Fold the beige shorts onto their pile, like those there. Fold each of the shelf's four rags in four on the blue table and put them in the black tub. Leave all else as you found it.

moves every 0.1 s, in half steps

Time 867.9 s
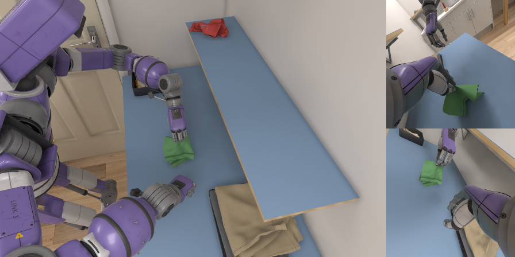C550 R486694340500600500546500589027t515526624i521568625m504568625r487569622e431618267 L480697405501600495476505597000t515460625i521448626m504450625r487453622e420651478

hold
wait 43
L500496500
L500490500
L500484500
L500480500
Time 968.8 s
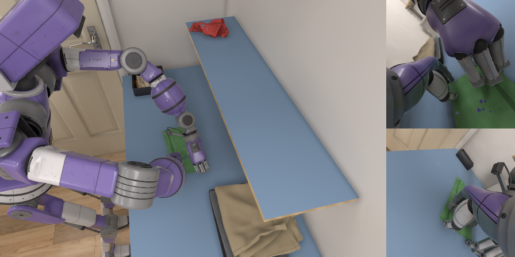C550 R478731387519598510472495596030t515524624i521569625m504569625r487570622e467626316 L501731392517598503470502595028t515474624i521431626m504432626r487431622e445632443

hold
Rt501501500
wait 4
Rt501502500
hold
Ri501500500
hold
Rt501499500i500493500m500496500r501498500
Rt502512500i500492500
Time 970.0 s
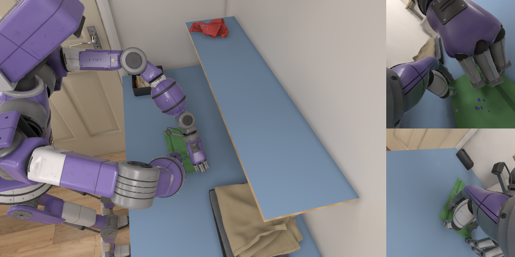C550 R478731387519598510472495596029t515524624i521568625m504568625r487569622e467626316 L501731392517598503470502595015t516466624i521436626m504435625r488432622e445632443

Rt502515500i500492500
Ri500495500
hold
hold
hold
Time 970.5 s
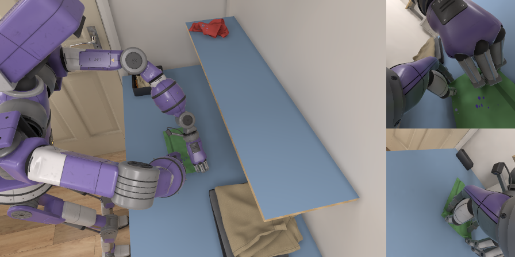C550 R478731388519598511472495596010t515537625i521560626m504565625r488568622e467626316 L501731392517598503470502595015t516466624i521437626m504435625r488432622e445632443

hold
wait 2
Lt500495500i500501499
Lt503481495i500506499
Li500516495
Li500516494
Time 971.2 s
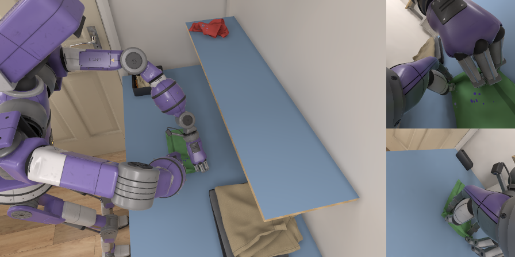C550 R478731388518598511472495596010t515537625i521560626m504565625r488568622e467626316 L501731392517598503470502595001t518454622i522441625m504435625r488432622e445632443

Li500516494
Li499516494
hold
Li497514494
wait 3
Rt502503499i500492498
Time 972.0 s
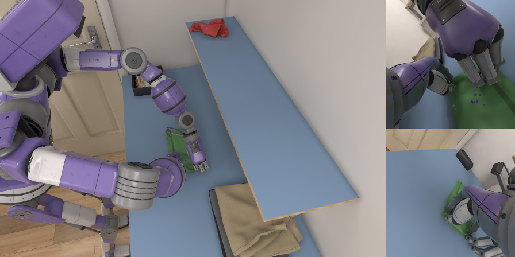C550 R478731388518598511472495596010t515537625i521560626m504565625r488568622e467626316 L501731392517599503470502595001t517456623i522443625m504435625r488432622e445632443

Rt503513496i499485494
Rt505522491
Ri499490495
Ri499489495
Ri499488494
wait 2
Ri500487493
hold
Ri500486493
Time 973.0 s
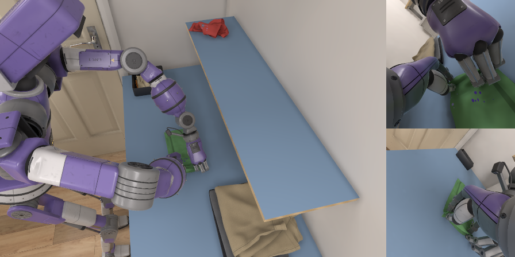C550 R478731387519598511472495596003t516542623i522556623m504565625r488568622e467627316 L501731392517599503470502596001t517456623i522443625m504435625r488432622e445632442

Ri499485493
hold
Rt504518492 L502502502
R498500498t505519492 L502498502
R498494500t505519491 L502494502
R500490502 L500488502e498494512
R500486502 L500486502
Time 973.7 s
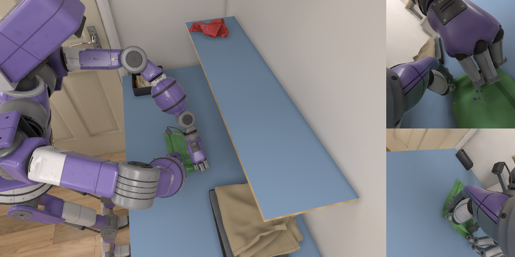C550 R478730388519598511472495596003t517543623i523556623m504565625r488568622e467625316 L501729393517598504470502595001t517456623i522443625m504435625r488432622e445631444

R498484502 L497484504i499514494
R498484502 L500484502
R500484502 L500484502
R500486502 L498488502
R500490502 L500490502e498496512
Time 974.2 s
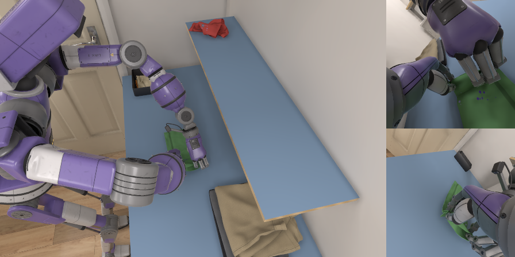C550 R478725388518598511472495596003t517543623i523556623m504565625r488568622e467621316 L501725393517598504470502595001t518456623i524445624m504435625r488432622e445627445

R500494502 L500494500e498500510
L500498500e499500504
Le500500498
L500500500
hold
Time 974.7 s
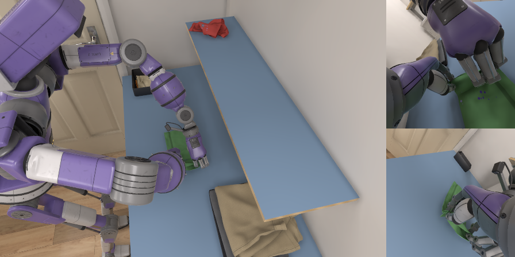C550 R478724388518598511472495596003t517543623i523556623m504565625r488568622e467621316 L501724393517598504470502595001t517456623i524445624m504435625r488432622e444627446

R500496500 L500498502
R500488502498502500500 L499490504498502500500
R497482507 L496480509496504497500
R494476511496502499500 L495472513
R493468515496502499500 L495468517496504499500
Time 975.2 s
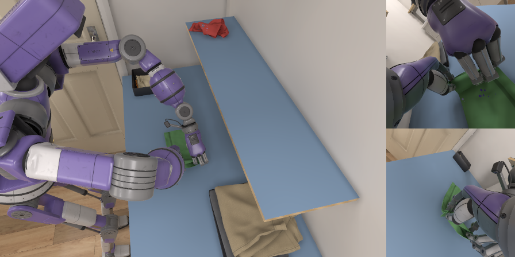C550 R477721390519598509473497596003t517543623i523556623m504565625r488568622e467617318 L501720395518598502472503596001t517456623i524445624m504435625r488432622e444624450

R492466519496502499500 L492466523494506499500
R492468523494504499500 L491468527494504499500e484488544
R493468529492502499500 L493468529494502499500e484492544
R490472531494500499500 L492474531494502499500
R492476531494500499500 L491476535494502499500
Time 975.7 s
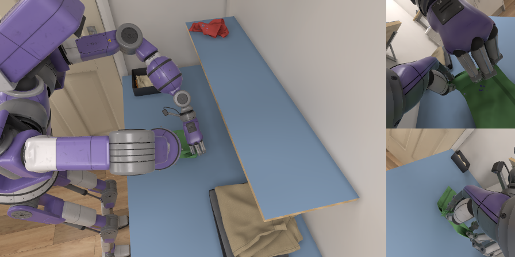C550 R475712396520598503475502597003t517543623i523556623m504565625r488568622e468606326 L498712402520598496475509597001t517456623i524445624m504435625r488432622e439620461

R492476533494500499500 L491478537494500499500
R489482537494500499500 L491484539492500499500
R489488539493500497500e492480551 L490490541492500499500
R490492541491500496500e494484556 L492494543492500499500
R490496541490500498500e491486559 L490498541492500499500
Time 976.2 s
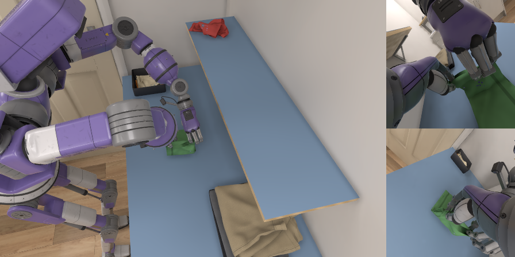C550 R473708406522597496475509596003t517543623i523556623m504565625r488568622e466600340 L496708413521597489476516596001t517456623i524445624m504435625r488432622e433621473

R492496543490500498500e488484563 L490498543492500499500
R490500541490500498500e487490561 L490502543492500499500
R488506541490500498500e485496560 L490506543492500499500
R491512539493500497500e488504553 L491512539494500499500
R491516537493500497500e492518543 L491518539494500499500e487516514
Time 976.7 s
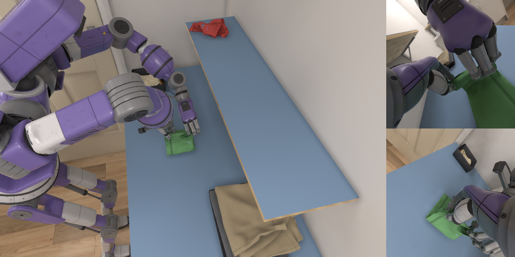C550 R470709417525596488475519595003t517543623i523556623m504565625r488568622e462598357 L493708424523596483476523594001t517456623i524445624m504436625r488432622e425626482

R491522535492500499500e498530530 L493522535492500499500e479530514
R494526531492502499500e502538521 L494526533492500499500
R492530531492500499500e505548515 L492532533494500499500
R494528529493500497500e503546515 L492528531494500499500
R495528528493500497500e502546513 L493530529494500499500
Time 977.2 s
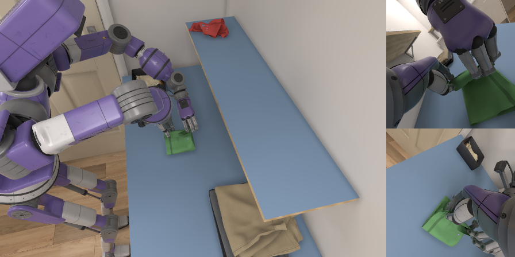C550 R468716425526594480476527593003t517543623i523556623m504565625r488568622e462608363 L491715433524594476477529593001t517456623i524445624m504436625r488432622e420635485

R496528524494500497500e502548511 L495530526
R496526520496500499500e501544506 L496528520496498499500
R497520514496500499500e499534506 L498522512496500499500
R498512510e499522504 L499514508
R497508504 L497508504
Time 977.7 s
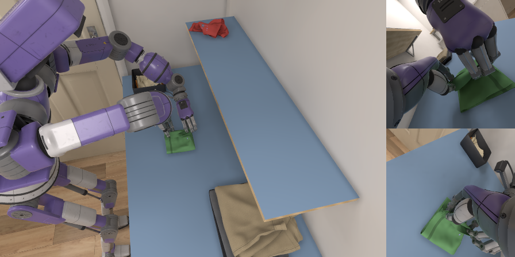C550 R467722430527593475477531592003t517543623i523556623m504565625r488568622e463619365 L490722437525593473477532592001t517456623i524445624m504436625r488432622e419641484

R500500500
hold
hold
hold
R500504502 L500502502
R499508504498500500500e500516500 L499506504498500500500
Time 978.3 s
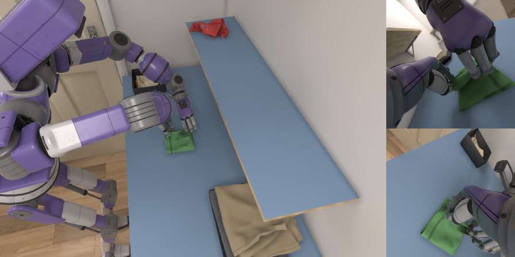C550 R467722430527593476477531592003t517543623i523556623m504565625r488568622e463619365 L490722438525593473477532592001t517456623i524445624m504436625r488432622e418641484

R499512508e500524500 L499512508
R498514510498500500500e497526504 L498514510498500500500
R496514511496500499500e495524507 L498514512
R495516513496500497500e494526509 L498516510496500499500
R496518511496500497500e494528509 L498518510
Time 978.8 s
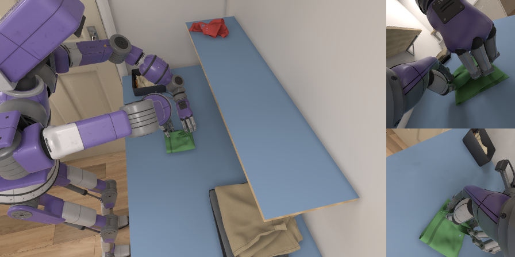C550 R467726432528592473477534591003t517543623i523556623m504565625r488568622e462626367 L490726440525592471477535591001t517456623i524445624m504436625r488432622e418645483

R498514512e495524507 L498514510
R499510508498500500500e495522505 L499510508498500498500
R499510506e496520501 L497510506
Re498512500
L500502502
